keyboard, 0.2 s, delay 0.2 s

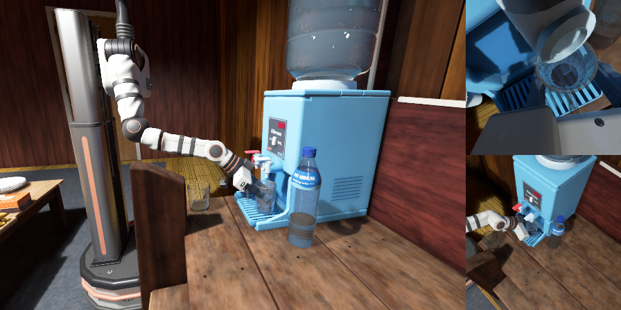R 107 301 658, 78 62 -2, -3 0 -100, 63. Camera 982, 0 27 96, 100 -1 0

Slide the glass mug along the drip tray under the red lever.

> a1 r5 w3 x10
